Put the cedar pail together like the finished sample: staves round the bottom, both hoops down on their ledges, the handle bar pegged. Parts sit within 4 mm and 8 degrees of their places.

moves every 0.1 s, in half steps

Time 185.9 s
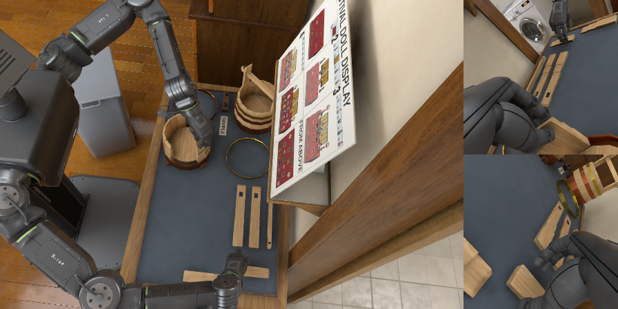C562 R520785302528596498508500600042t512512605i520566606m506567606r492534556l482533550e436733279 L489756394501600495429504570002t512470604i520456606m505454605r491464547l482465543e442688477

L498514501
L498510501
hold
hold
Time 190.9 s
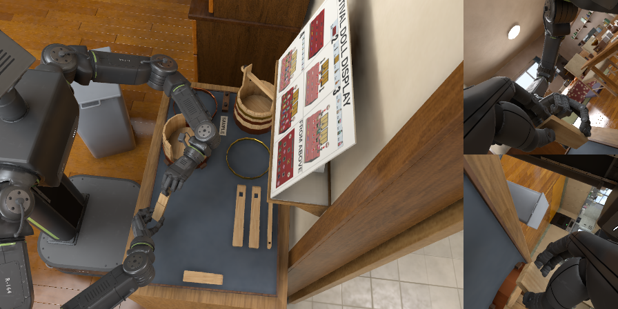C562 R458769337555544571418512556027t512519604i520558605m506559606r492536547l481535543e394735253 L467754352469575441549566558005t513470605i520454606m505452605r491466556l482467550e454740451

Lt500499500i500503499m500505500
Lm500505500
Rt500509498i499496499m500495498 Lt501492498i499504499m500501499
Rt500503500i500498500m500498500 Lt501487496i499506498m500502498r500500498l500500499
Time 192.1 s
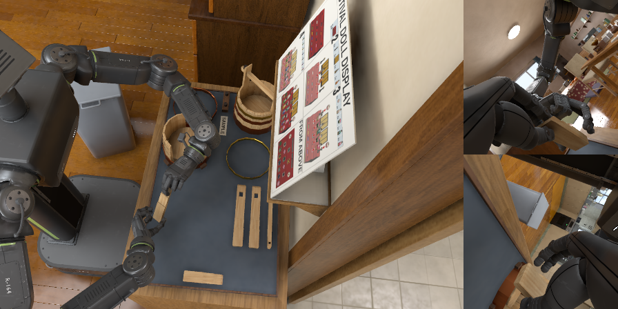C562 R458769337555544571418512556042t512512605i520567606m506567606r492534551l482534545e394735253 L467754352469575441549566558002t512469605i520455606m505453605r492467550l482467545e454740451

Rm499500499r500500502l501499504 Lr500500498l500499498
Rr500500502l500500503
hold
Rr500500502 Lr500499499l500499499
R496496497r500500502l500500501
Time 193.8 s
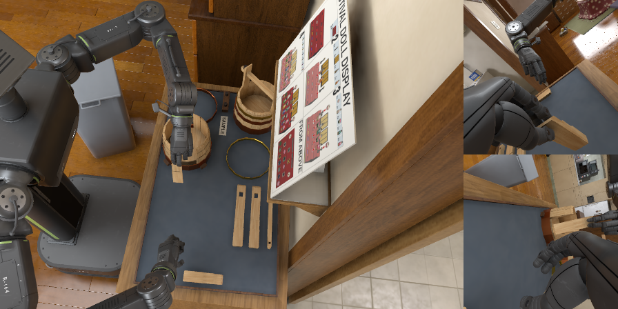C562 R478767308542589520472492596038t513514605i520564606m505565605r492534556l482533550e400728253 L473748377498598481493519598002t512469605i520455606m505453605r492465547l482465543e447707477

R575510445482556549500 L521494561538454499500
R567524451484550544500 L526506556529464499500e487460506
R549556464487538531500 L530520547518478500500
R531580478490524521500 L531528540
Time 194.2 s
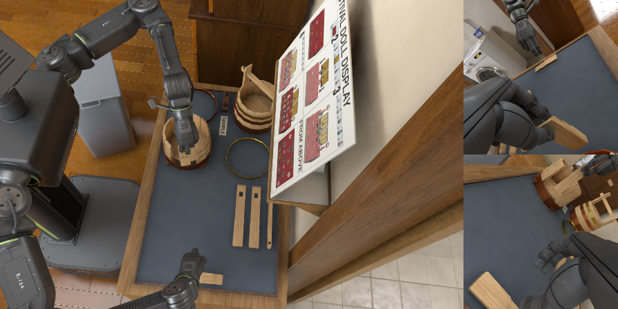C562 R489771299520598503502497600038t513514605i520564606m505565605r492534556l482533550e411729257 L477749386500600498471502596002t512469605i520455606m505453605r492465547l482465543e444699479

R515570490 L522524527504496500500
hold
R500514500
hold
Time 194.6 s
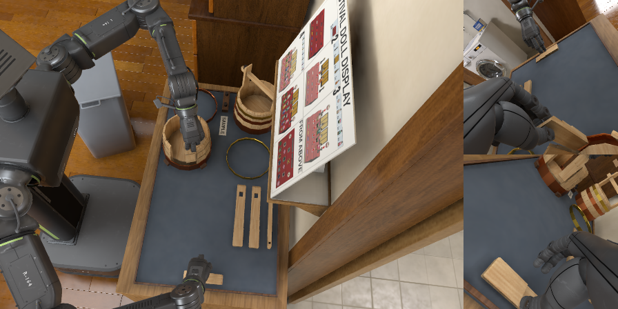C562 R491780297516599499507500600038t513514605i520564606m505565605r492534556l482533550e413732259 L480752390500600500469500595002t512469605i520455606m505453605r492465547l482465543e443700480

hold
hold
R498502501 L501500502500498500500
R498506501 L504504503498494501500
R497510499 L504506504496492502500
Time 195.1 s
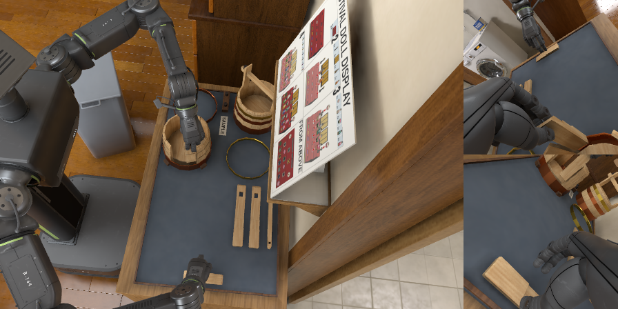C562 R491781297516599499507500600038t513514605i520564606m505565605r492534556l482533550e413732260 L480752390500600500468500595002t512469605i520455606m505453605r492465547l482465543e443700480

R497512499498500501500 L507506505495490503500
R497512499 L507506505496490504500
R496512502 L507506505496490504500
R496512502500502500500 L506508504496490502500
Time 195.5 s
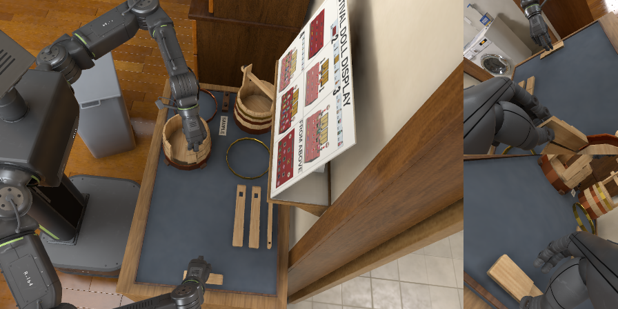C562 R491783297515599498507500600038t513514605i520564606m505565605r492534556l482533550e413733260 L482753391498600498463501593002t512469605i520455606m505453605r492465547l482465543e443701480

R497514499 L504510504
R497510499 L504510503
R497506499 L501510502500498500500
L500512500
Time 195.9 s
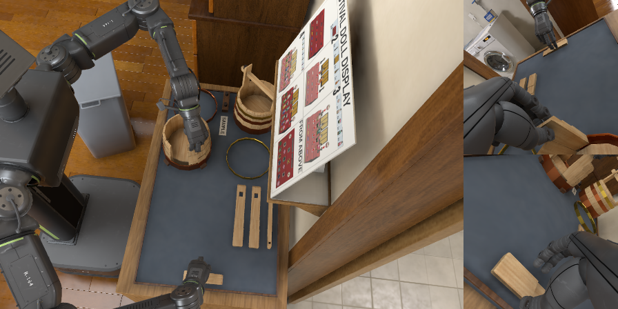C562 R491785297515599499508500600038t513514605i520564606m505565605r492534556l482533550e413734260 L483755391498600497460502592002t512469605i520455606m505453605r492465547l482465543e443702480

R498500501 L498512501
L498512501
L499512503
hold
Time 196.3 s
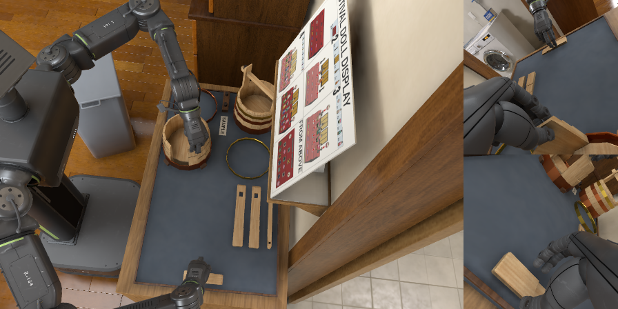C562 R491785297515599499508500600038t513514605i520564606m505565605r492534556l482533550e413734260 L483757391498600497459502591002t512469605i520455606m505453605r492465547l482465543e443703480

L498506501
hold
hold
hold
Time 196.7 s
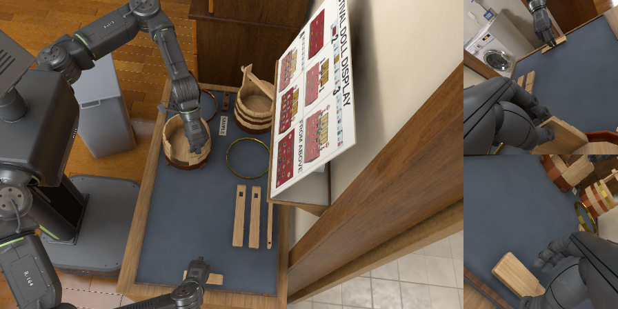C562 R491785297515599499508500600038t513514605i520564606m505565605r492534556l482533550e413734260 L483758391498600497459502591002t512469605i520455606m505453605r492465547l482465543e443704480

R496508502 L498508501
R496516502 L498518501t504486495m500507496r500499499
R497520504 L496528502
R498516505t500503500i500496500m500498500 L496530502t503489497i499506498m499505498
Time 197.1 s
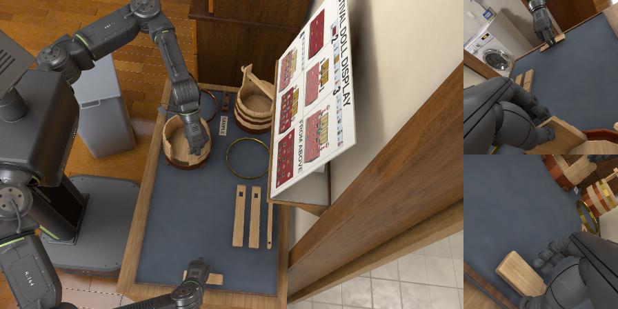C562 R491788297515599499508500600038t513514605i520564606m505565605r492534556l482533550e413735260 L483761391498600497459502591002t513469605i520455606m506454605r492464547l482465543e443705480

R498510505t500505500i500494500m500495500 L498522501t500496499i500502499m499502499r500501500
R497506504t500505500i500494500 L498514501t499500500i500499500m500499500
Rt500505500i500495500m500496500 Lt500501500m500498500
Rt500499500i500499500m500496500 Lt500502500i500498500m500498500
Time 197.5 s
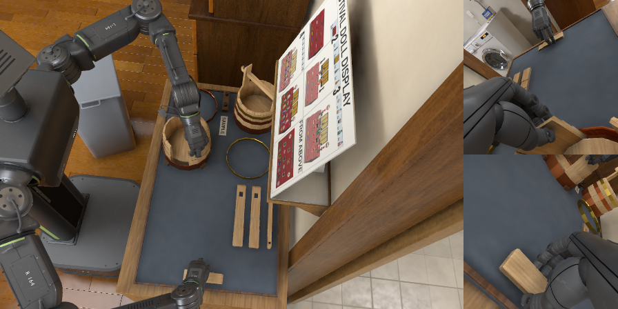C562 R491789297516599499508500600029t513518605i520559606m505560605r492534556l482533550e413735261 L483764391498600497459502591006t512471605i521454606m505452605r492465547l482465543e444706480

Rm500495500 Lt500502500i500498500m500498500
Rt500505499i500496499m500499500 L497496499t500505500i499493500m500495500r500500501l500500501
Rt501512498i499494499m500499499r500500498l501500499 L497480499t500506499i499491499m500493500r500499504l501502502
R499496503t501516496i499493498m500498498l501500498 L495464498498502501500r500501504l500501504
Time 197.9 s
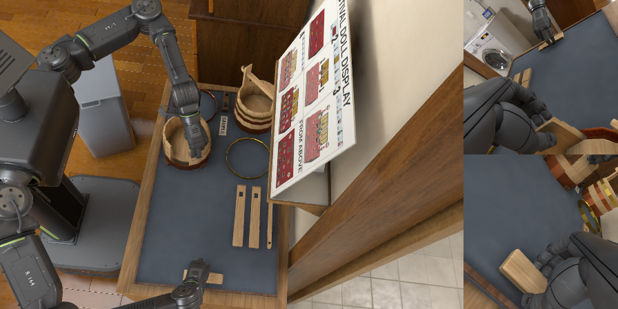C562 R491789297515599499508500600028t513518604i520558606m505559605r492534555l482533549e413735261 L483763391498600497459502591018t512476605i520446605m505446605r492465549l482467544e444706480

R495478507501496497500t501514497m500496498r500500497 L490452494493506499500l500501503e494480505
R488458513504492494500i499492498m500495498l500500498 L483450488488514499500t501501500i500499500r500502503e494486505
R474446529508480485500t501511498i499491498m500494499r500500498l500500498 L472452480483522497500r500501503l500500503
R458446546514468475500r500500498 L462456472478530496500
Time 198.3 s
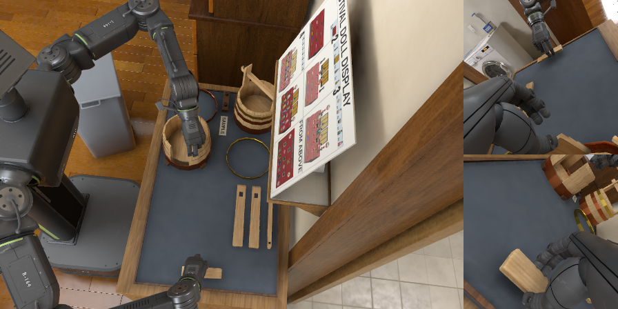C562 R489783300520598502501497600027t512519604i520558605m505559605r492534552l482533547e411734259 L480755388498599490467509594021t513478605i520444605m505444605r492467553l482467548e443704481

R441452565519454466500t502512498r500500498l500500498 L456460466473536496500t500499500r500499503l501500503
R430456575522446460500 L452462461469538496500
R426458584526442458500t502513497i499493498r500500498l500501498e458498483 L451464460467540496500
R425458587527440455500e464498487 L451464460466540495500
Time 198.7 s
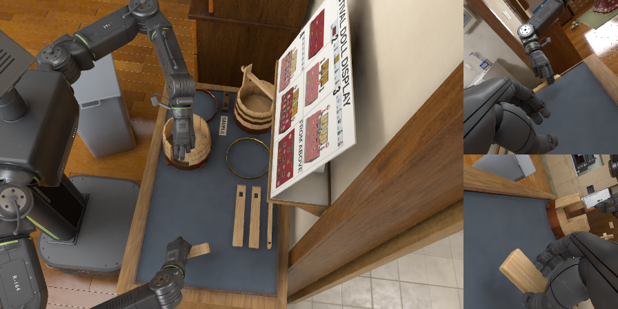C562 R478776313538590523470489595027t513519605i520557605m505558605r492534550l482534544e404733255 L472748381497597474489525596020t513477605i520444605m505444605r492466556l483467550e442708482

R425460587527438455500m500496498r500500498e473500491 L451464460466540495500
R427460586527438455500 L451464460466540495500
R427460586527438455500 L451464460467542496500
R427460586527438455500r499501499l500501499 L451464460469542496500
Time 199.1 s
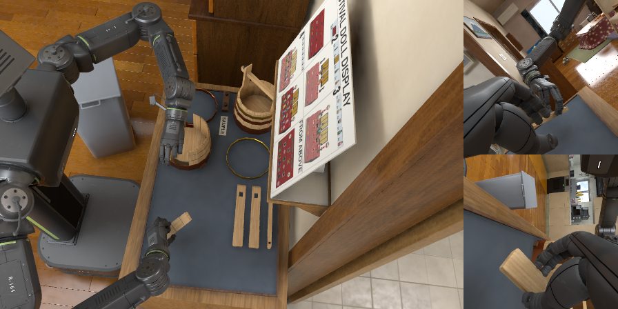C562 R467768328546573549437488577027t513519604i520558605m506558605r492534548l482534544e399733254 L464742374492590458512543590020t513477605i520444605m505444605r492466556l483467550e443714481

R427462588527438455500 L453468459469540496500
R429462587527438455500 L455476460471536496500
R429462587527438455500 L461498457476528496500
R434462582526442458500r500501499 L468516458483520497500
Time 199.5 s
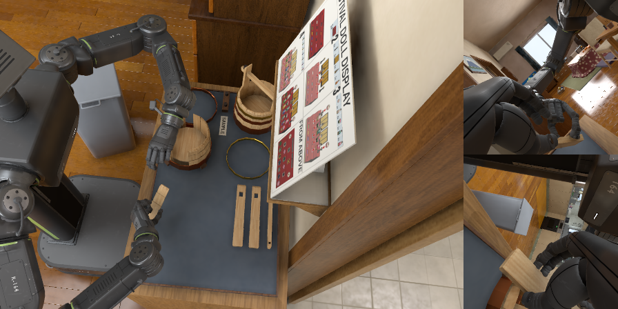C562 R455762343541553574413499549027t513519604i520558605m506558605r491535548l482535543e400737256 L457739366484583447530555578020t513477605i520444605m505444605r492466556l483467550e446722476

R452472560519458471500 L478518469
R474484533512478483500 L487512484
Le503500496
hold
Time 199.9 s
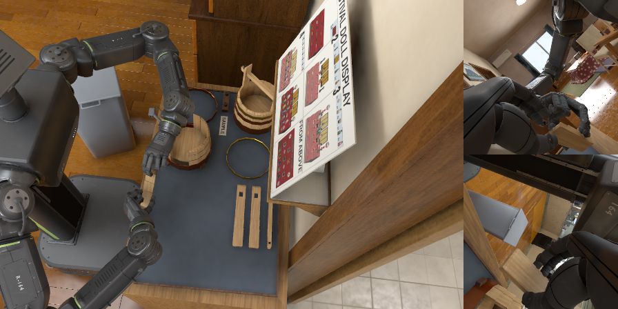C562 R450759349535544583407505537027t513519604i520558605m506558605r491536547l482535543e402741258 L455741363483582445532557575020t513477605i520444605m505444605r492466556l483467550e448725473

hold
hold
L497506495
L495514489
L493522486
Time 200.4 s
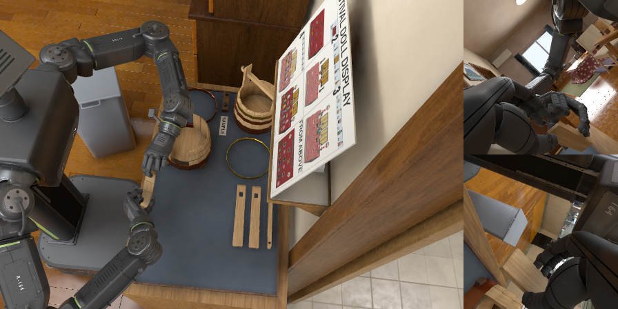C562 R450759349535543583407505537027t513519604i520558605m506558605r491536547l482535543e402741258 L455742362483582445532557576020t513477605i520444605m505444605r492466556l483467550e448725472

L493524486503502501500t500497500i500502500m500503500
L493518490t500495500i500504500m500505500
L495512494t500495500i500504500m500505500
L496504497500500500500t500495500i500504500m500505500
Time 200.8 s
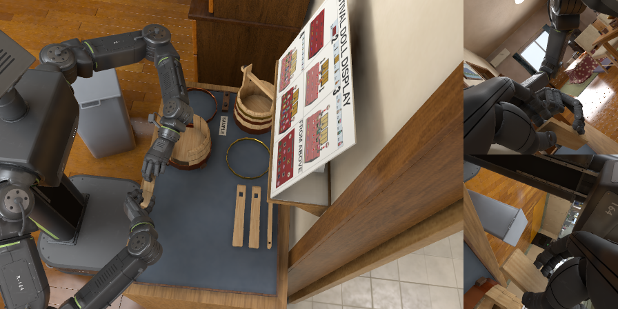C562 R451759349535543583407505537027t513519604i520558605m506558605r491536547l482535543e402741258 L454746360482582446533556576013t513473605i520448605m505448605r492466556l483467550e449727471

Lt500495500i500505500m500505500
Lt500495500i500505500m500505500
Lt500495500i500505500m500506500
Lt500500499i500505500m500501500
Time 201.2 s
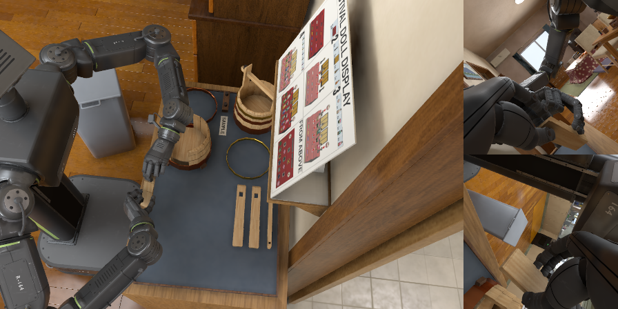C562 R450759349535543583407505537027t513519604i520558605m506558604r491536547l482535543e402741258 L454746360482582446532557576004t513470605i520452606m505453606r492466556l483467550e449727470

Rt501510498i499494499m499497499 Lt500495498i500501499m500502498
Rt500503500i500498500m500499500 L498500501t501489496i499502498m500504497r500500498l500500499
Rt500499500i500501500m500501500 Lt501485495i499504498m500506497l500500498
Rt500499500i500501500 Li499505498r500500497
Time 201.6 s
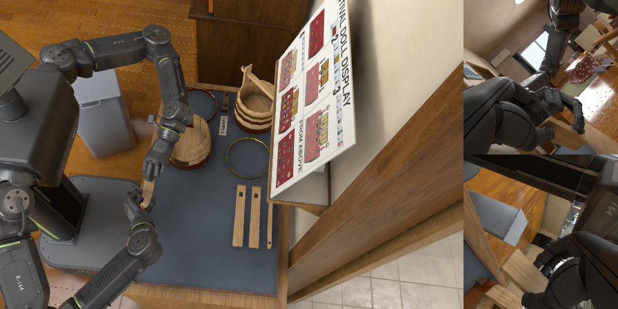C562 R451759349535543583407505537029t513518605i520558606m505559605r491536547l482535543e402741258 L454746360482582446532557576003t513468604i520453605m506453605r492466554l482467549e449727470

Rt500498500i500502500m500502500 Li499506498l500500498
Rt500498500i500502500m500503500 Lt501488496m499507497r499500498l501500498
Rt500495500i500507500m500506500r500499501l500500501 Lr499500498
Rr500498503l500500502 Lr500500498l500500498
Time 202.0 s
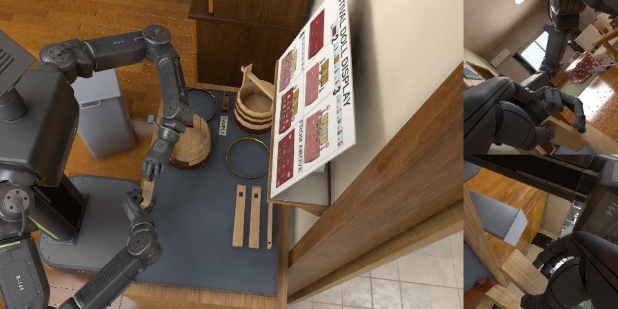C562 R451759349535543583407505537035t513515605i520562606m505563605r491535547l482535543e402741258 L454746360482582446532557576003t513468604i520453605m506453606r492466552l483467547e449727470

Rr500499505l500499502
Rl501498505 Lr500500498l500500498
Rr500500502l500499503
Rr500500502l500500503 Lr500500498l500499498
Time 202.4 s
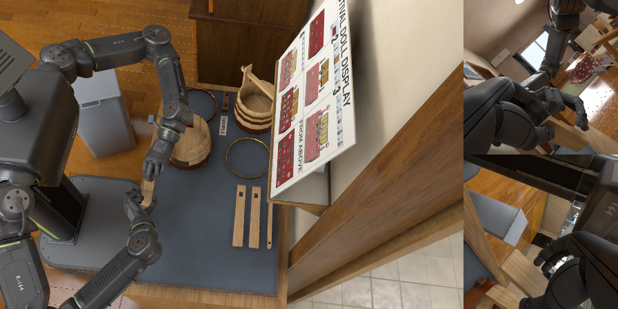C562 R451759349535543583407505537042t513512605i520566606m505566605r491534552l482533547e402741258 L454746360482582446532557576003t513468604i520453605m506453606r492466550l482467545e449727470

R496496496l500500501
R492486475500506504500r500500502l500500501
R490476453502512508500r500500502e461458470 L501496506504500498500r500499499l500499499
R505478451504528516500m500501501l501500501 L520478526519502493500
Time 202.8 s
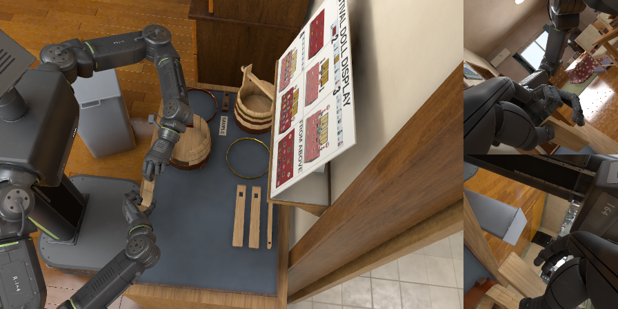C562 R450757346536544582408503539042t513512605i520566606m505566605r491534554l481533549e399738256 L454746360482583446533556576003t513468604i520453605m506453606r492466548l482466543e449727470

R522486464507540523500t500501500i500499500m500500501l501499501 L541458551536504487500
R542498481509552531500r500500501 L560442571548506480500e513398500
R555506495510560538500m500499500 L567436581555508479500r499499499e511394495
R563510500511564539500 L567436581556508479500e511400486
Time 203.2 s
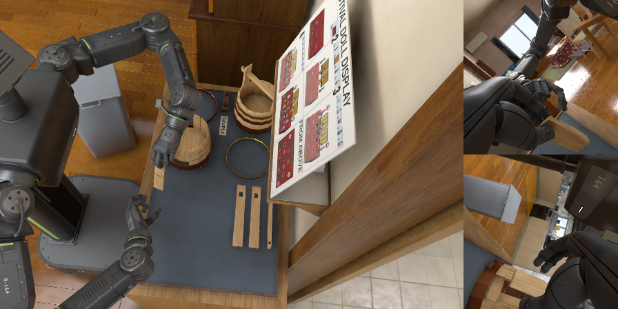C562 R456756341549548573422487561041t513512605i520566606m505566606r492534556l482533550e394734253 L463739371489594467539534585003t513468604i520453605m506453606r492465547l482465543e450713471

R564510502511566539500 L562442579555508479500e507412483
R564510504511568539500 L550462569547506483500e504432485
R564510504511568539500 L536484558537506488500e499444489
R565508505511568539500 L519510542523504493500e496466497
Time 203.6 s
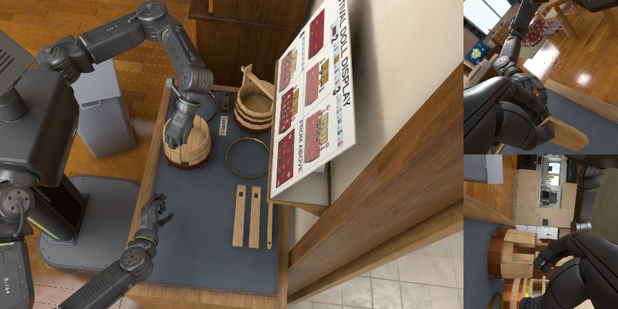C562 R467758341562557554456468584041t513512605i520566606m505566606r492534556l482533550e394734253 L472732383498600494545506589003t513468604i520453605m506453606r491464547l482465543e451701469

R565508505511566539500 L504532530513502496500e493486508
R560506504510560533500 L495542521
R551504504508552530500 L492542515
R545504505508546525500 L490540512
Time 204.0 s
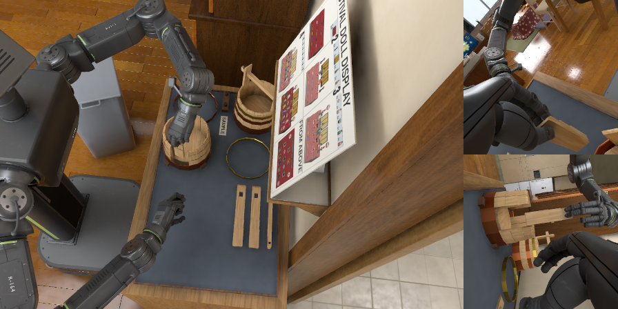C562 R478761340564568535494459591041t513512605i520566606m505566606r492534556l482533550e399730253 L473738387499600500545501589003t513468604i520453605m506453606r491464547l482465543e450700471

R543502505508544525500 L490540512
R546502506508544525500 L487542511
R551504504510548529500 L488544513
R561506501509558531500 L488550513
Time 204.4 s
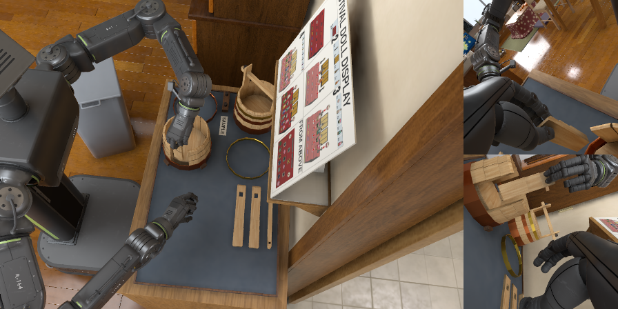C562 R485762341560577523523456587041t513512605i520566606m505566606r492534556l482533550e405731256 L471745389500600500546500589003t513468604i520453605m506453606r491464547l482465543e449703473

R569506499511564535500 L488550513
R573506499512568537500 L491538509
R573506499511570539500
R572508500511570539500
